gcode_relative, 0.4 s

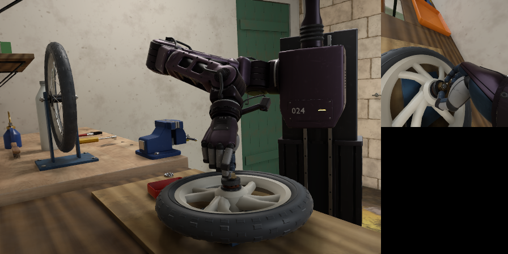R 503 -97 105, -1 0 -100, 98 18 -1, 14, tips 14 21 91, 14 58 92, 5 36 62, -8 34 55, -18 32 49. Base. Camera 1036 119 278, -87 -48 -12, -48 88 -6

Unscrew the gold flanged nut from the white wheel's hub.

G91 G1 X-1.4 Y0.7 Z0.2 A0.3 B0.1 C-46.7 S13.7
